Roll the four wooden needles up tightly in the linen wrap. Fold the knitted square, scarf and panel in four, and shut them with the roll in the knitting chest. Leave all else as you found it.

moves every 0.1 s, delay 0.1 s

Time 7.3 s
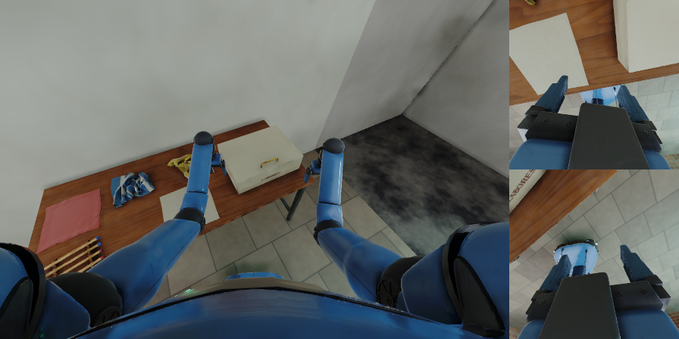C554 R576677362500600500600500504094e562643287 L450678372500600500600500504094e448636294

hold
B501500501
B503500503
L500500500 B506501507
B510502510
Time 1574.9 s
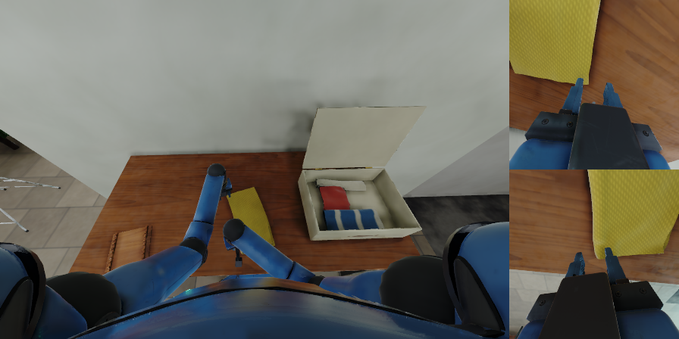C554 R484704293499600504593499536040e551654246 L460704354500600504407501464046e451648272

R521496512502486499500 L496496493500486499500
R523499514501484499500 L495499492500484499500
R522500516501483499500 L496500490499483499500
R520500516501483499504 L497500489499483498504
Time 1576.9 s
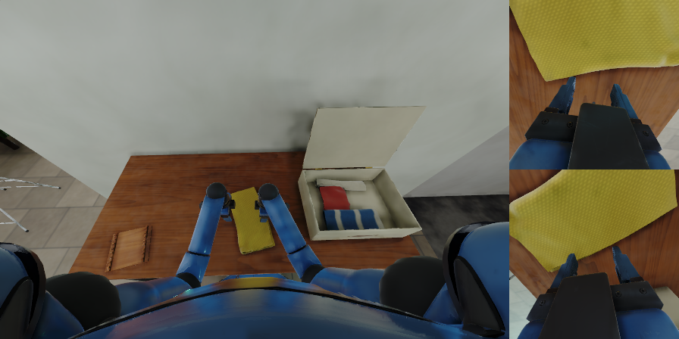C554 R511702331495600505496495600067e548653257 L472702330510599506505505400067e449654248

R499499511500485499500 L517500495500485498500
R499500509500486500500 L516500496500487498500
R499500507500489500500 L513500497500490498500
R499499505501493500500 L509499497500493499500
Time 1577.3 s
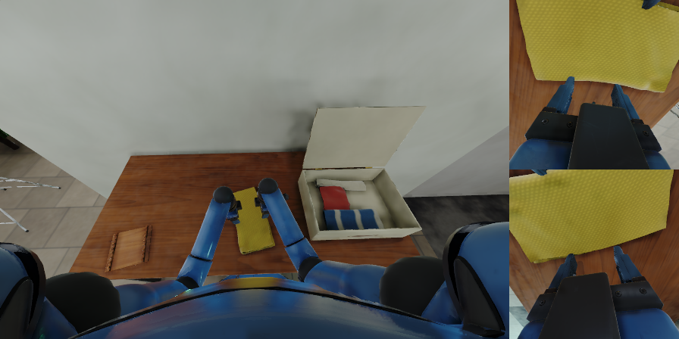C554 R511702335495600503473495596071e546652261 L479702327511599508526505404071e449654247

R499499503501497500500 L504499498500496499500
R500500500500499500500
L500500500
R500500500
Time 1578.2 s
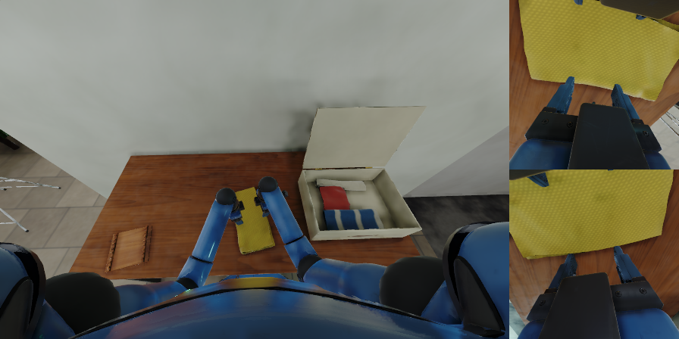C554 R510703336495600503469495595071e546652261 L481703326512599509531505405071e449654246

R499516493498500501500 L501516493498500500500
R500518492497499500500 L501518492498499500500
R500517492497499501500 L501518492498499500500
R500513493 L501514494498500500500
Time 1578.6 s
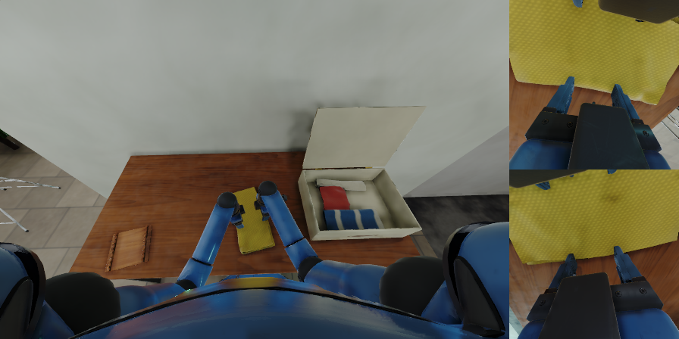C554 R510711333494600499468499595071e547653260 L481711323511599506532502405071e448654244

R500510495499500500500 L500510495
R499508497 L500507498
R499507499 L500506499
R500505500 L500505500
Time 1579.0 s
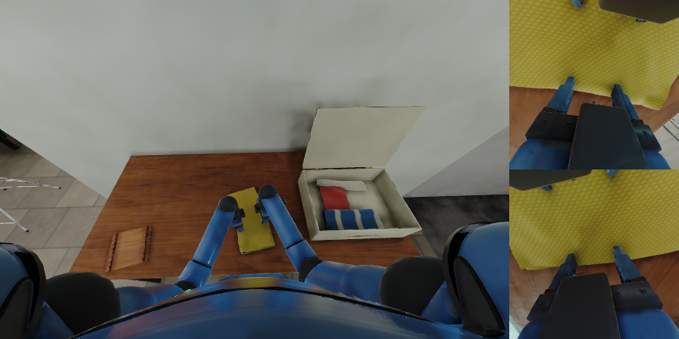C554 R510715331494600498468500595071e547653260 L481715322511599504532500405071e448654244

R501503501 L500504500
R500502500
R500502500 L500502500
hold
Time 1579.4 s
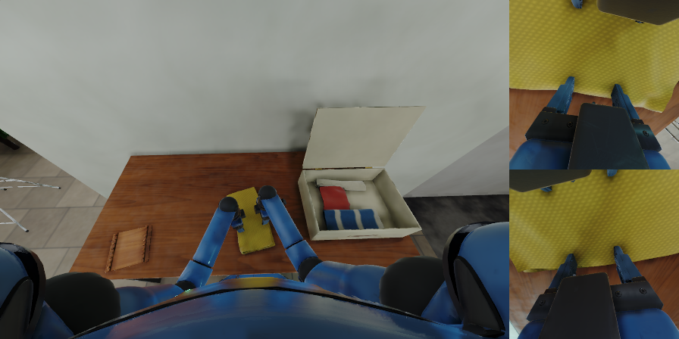C554 R510716331494600498468500595071e547653260 L481716322512599504532500405071e448654244

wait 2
R500502500 L500502500
L500503500
R500502500
R500503500 L500503500
hold
R500502500500500500494 L500503500500500500494
R500503500
R500503500500500500494 L500503500500500500494
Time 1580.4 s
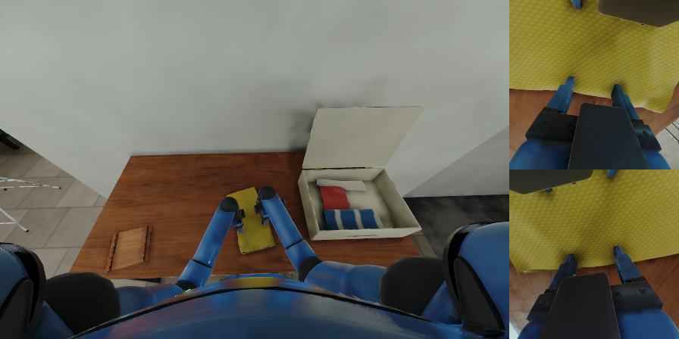C554 R510716332494600498468500595071e547653260 L481717322512599504532500405071e448654245

hold
L500504500
hold
R500504500499500501493 L500503500500500500493
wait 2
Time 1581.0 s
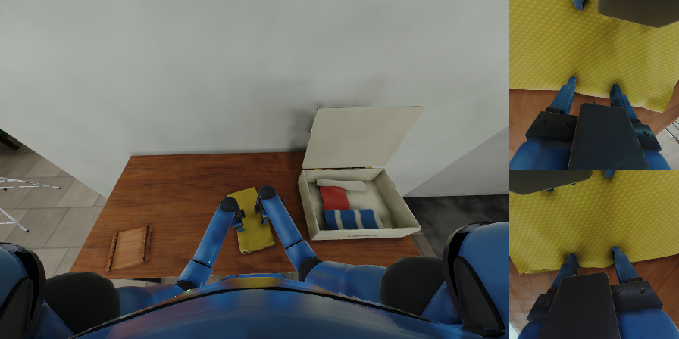C554 R510717332493600498468500595066e547653261 L481717322512599504532500405066e448654245

R500503500500500500504 L500503500500500500504
hold
hold
R500504499500500500493 L500504500500500500494
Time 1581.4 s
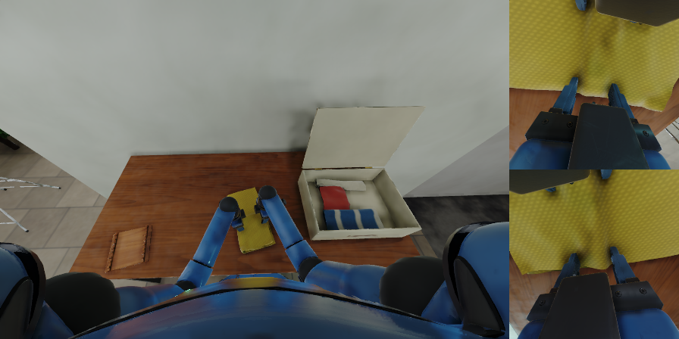C554 R510716332493600498468499595060e547653261 L481716322512599504532500405060e448654245

hold
hold
R500503499499500500504
L499503500
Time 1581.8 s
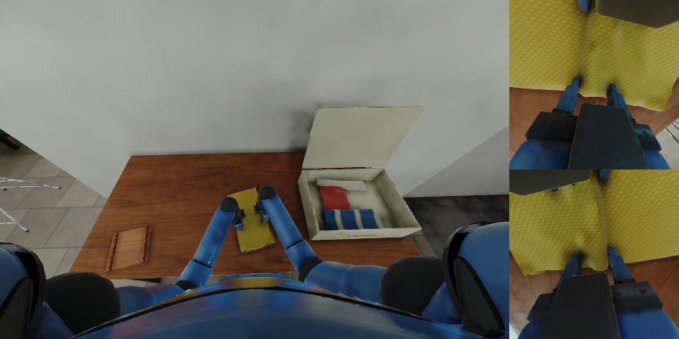C554 R510716332493600498468499595053e547653260 L482717322512599504532500405054e448654245

R501504500
R501504500500500500494 L500504500500500500493
R500503500
R500503500500500500494 L499503500
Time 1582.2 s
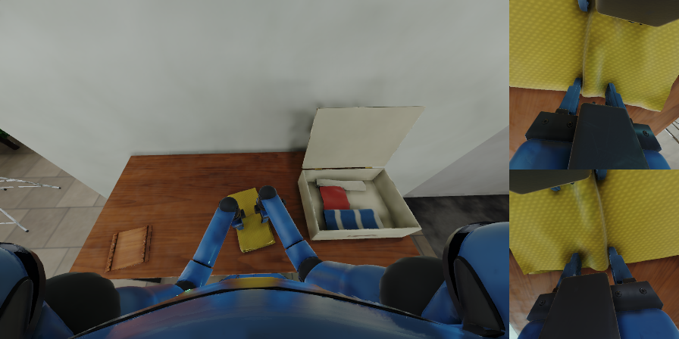C554 R510716332493600498468499595053e547653261 L482717322512599504532500405047e448654245

hold
hold
hold
R501503500499500500493 L500503500499500500494
hold
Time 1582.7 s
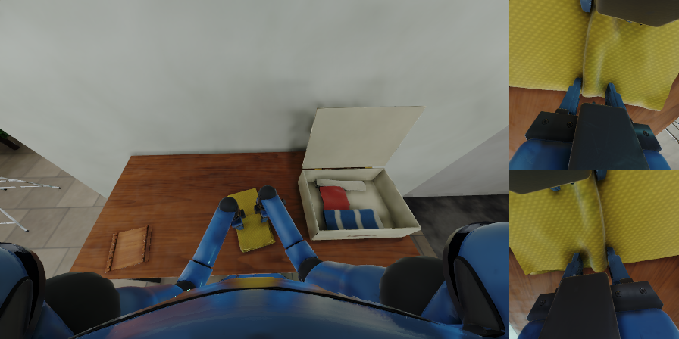C554 R510716332493600498468499595048e547653261 L481716322512599504532500405047e448654245

hold
R501503500500500500504 L499504500
hold
L499503500
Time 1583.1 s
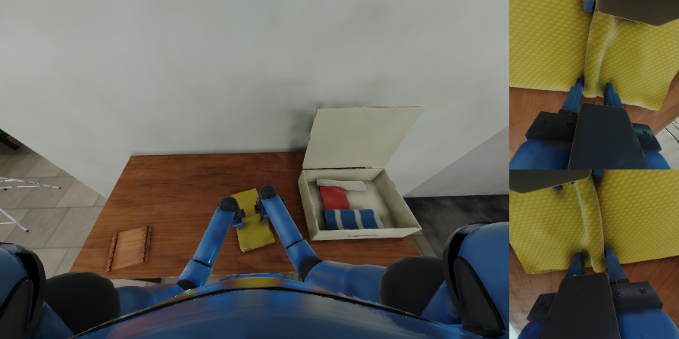C554 R510716332493600498468500595041e547653261 L481717322512599504532500405041e448654245

R500503499500500499493 L499503500500500501494
hold
L500504500
hold
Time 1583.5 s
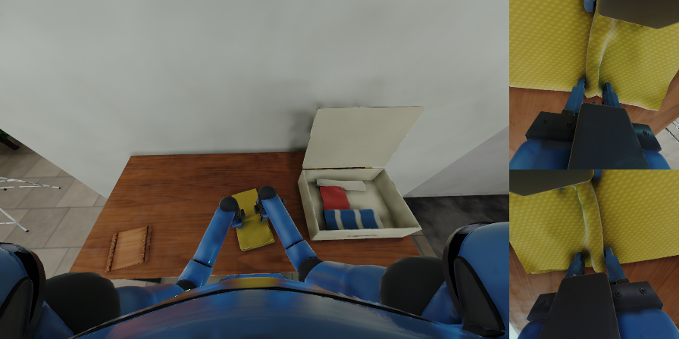C554 R510716332493600498468499595035e547653260 L481717322511599504532500405036e448654245

R501504500499500500494 L500503500500500500493
hold
R500503500500500500493 L500504500500500500494
hold
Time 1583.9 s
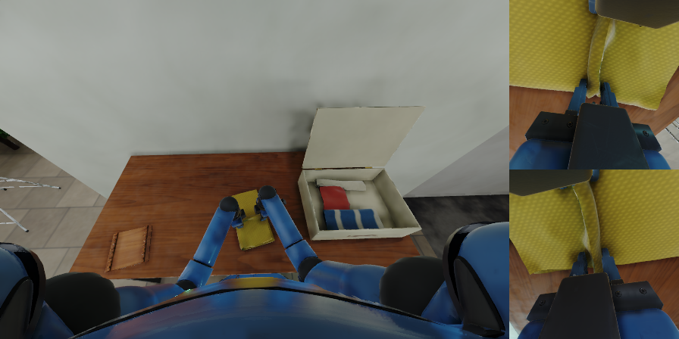C554 R510716332493600498468500595024e547653261 L482717322511599504532500405024e448654245

R501504499500500500493 L499503500500500500493
hold
R501504499499500500492 L500503500500500500493
hold
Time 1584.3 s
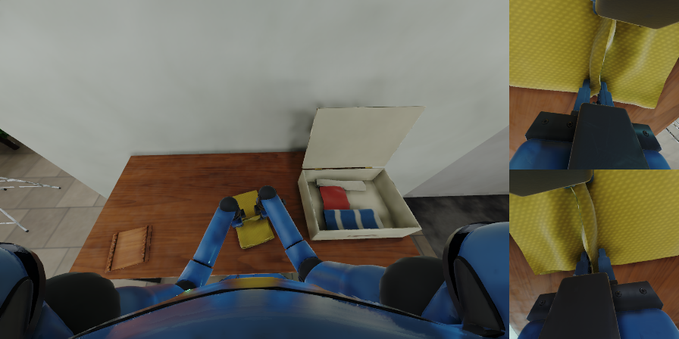C554 R510716332493600499468499595015e547653260 L481717322512599504532500405014e448654245

R501504499499500500493 L499504500499500500493
R501503499499500500493 L499504500499500500493
R501504499500500500494 L499503499500500500495
R501504500500499500494 L499503500500500500495
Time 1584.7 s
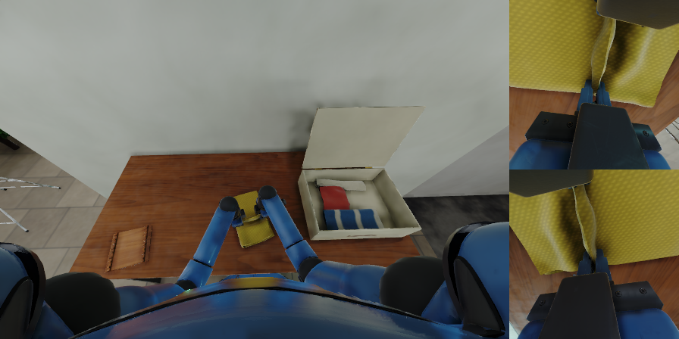C554 R510716332493600498469499595010e547653260 L482717322512599504532500405011e448654245

R501504500499499499495 L499504500500500500495
R501504500499500499495
R501503500500500500495
L499504500499500501500
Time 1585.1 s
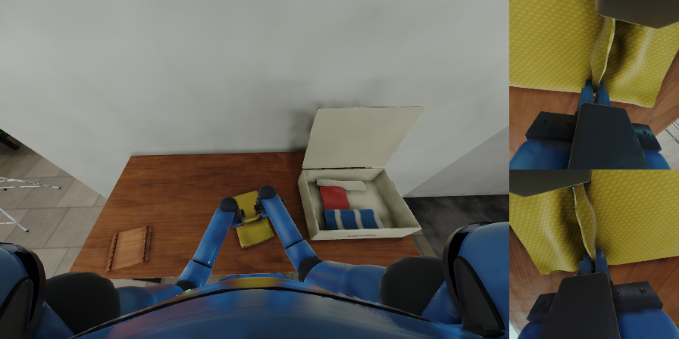C554 R510716332493600498469499595009e547653260 L482717322512599505532500405010e448654245

R501504500
hold
R501504500
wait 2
R501499500 L499500500
